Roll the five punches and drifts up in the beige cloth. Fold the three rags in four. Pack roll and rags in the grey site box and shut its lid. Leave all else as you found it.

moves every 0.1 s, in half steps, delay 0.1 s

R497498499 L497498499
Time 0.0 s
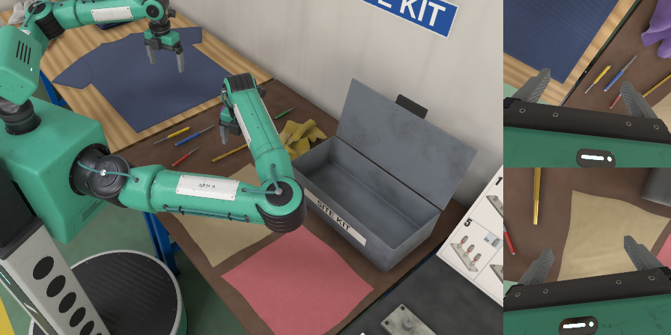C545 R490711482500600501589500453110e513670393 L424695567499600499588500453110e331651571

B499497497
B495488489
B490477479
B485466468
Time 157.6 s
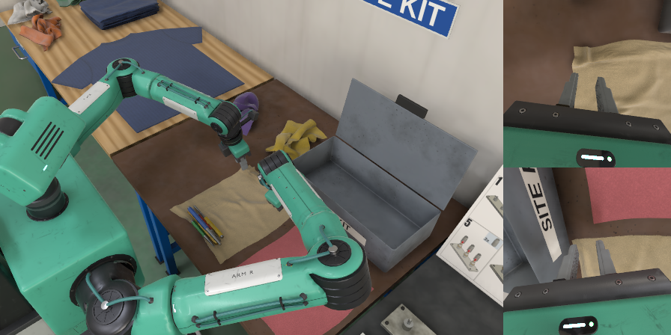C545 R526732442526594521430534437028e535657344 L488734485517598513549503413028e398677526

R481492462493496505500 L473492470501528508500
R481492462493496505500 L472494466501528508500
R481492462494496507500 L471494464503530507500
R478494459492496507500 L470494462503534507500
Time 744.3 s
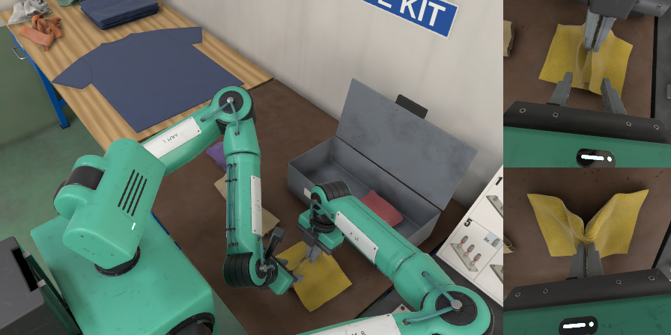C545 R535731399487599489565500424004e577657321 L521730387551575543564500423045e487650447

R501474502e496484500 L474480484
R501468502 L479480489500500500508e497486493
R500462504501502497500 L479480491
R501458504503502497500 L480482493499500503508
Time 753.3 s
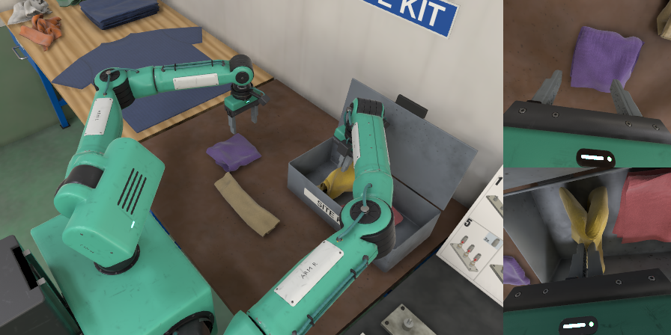C545 R564720467486599506561513422004e554664372 L490723519500600500421500438076e397671503

R524516469501500504500e519508477
R521518470501500504500
R521516470503500503500
R519518471503500503500
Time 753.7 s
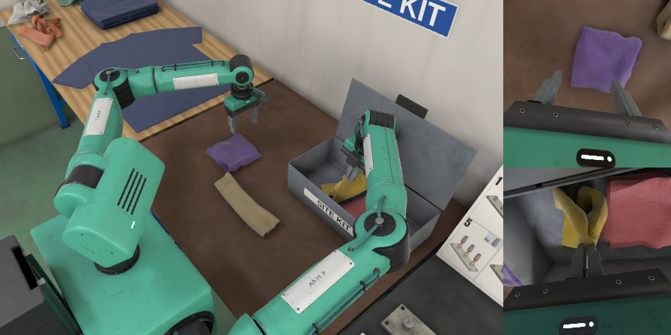C545 R569724461483598507560516422004e560666366 L490723519500600500421500438076e397671503

R519516473502500506500
R519516473502500506500
R519516473504500505500
R518516474504498505500
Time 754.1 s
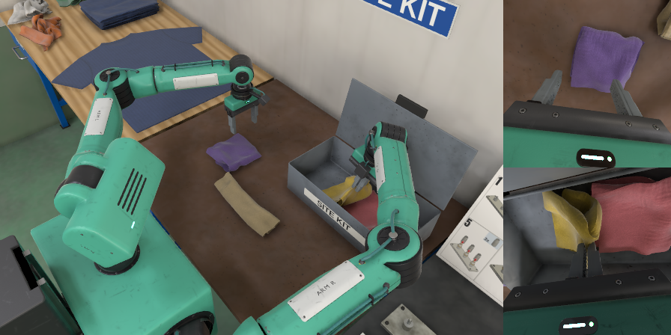C545 R574729455479597510560520422004e566669358 L490723519500600500421500438076e397671503

R519516473504500505500
R519518473506500504500
R521520472506500504500
R519518473506500504500
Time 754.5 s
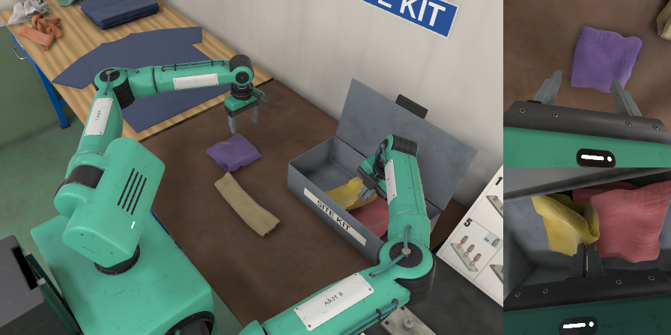C545 R578733450476596513559525423004e569672353 L490723519500600500421500438076e397671503

R518516474506500504500
R518516474
R516516476503500503500
R515514479
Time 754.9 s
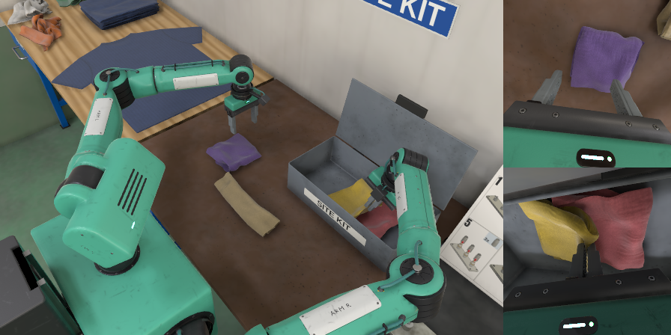C545 R582737445474595516559529424004e572675346 L490723519500600500421500438076e397671503

R515512479503500501500
R510510483
R506506487
R503502492
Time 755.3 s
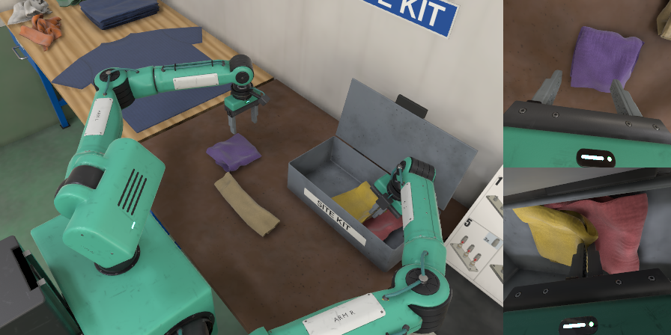C545 R585740441473595518559531425004e574677342 L490723519500600500421500438076e397671503

R500500496
hold
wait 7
R500498496503500501503
hold
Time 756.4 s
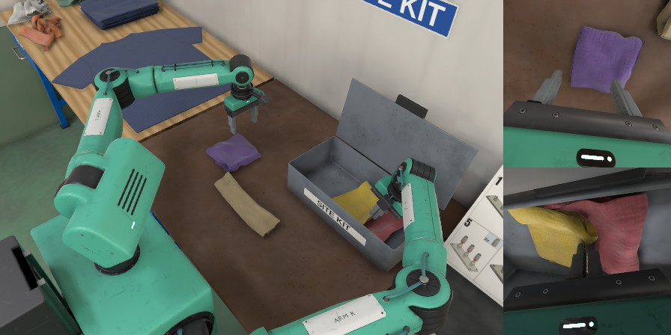C545 R585740441473595517559530425004e574678341 L490723519500600500421500438076e397671503

R502498495500500500509
hold
R500496496497500499510
R502496493
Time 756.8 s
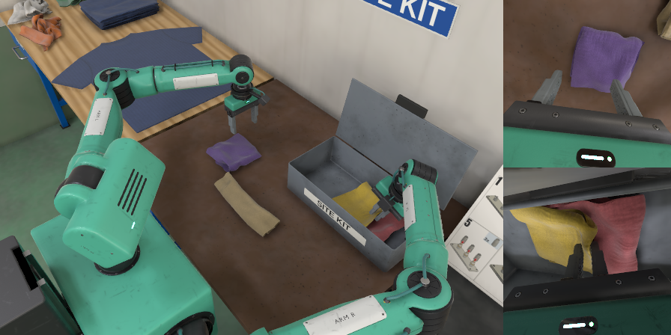C545 R585740440473595518558531425013e574678341 L490723519500600500421500438076e397671503

R502496495499500498505
R502498495499500498500e497494508
R502496493497500497500
R505494490496500495500
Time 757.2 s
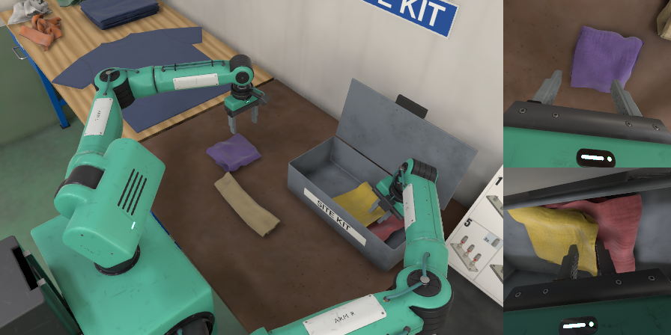C545 R586740440474595516559529424028e574676341 L490723519500600500421500438076e397671503

R507494486493500494500
R512492482489500489500
R515490479488500485500
R515488477485502484500
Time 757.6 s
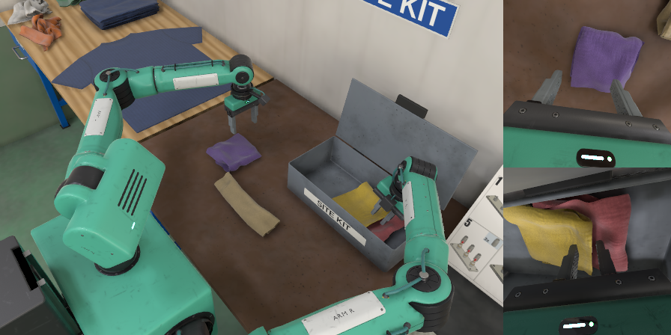C545 R588739437479597511560522423028e574674342 L490723519500600500421500438076e397671503

R513484480487502484500
R509476486490500487500
R504464488492500490500
R500448489494500490500
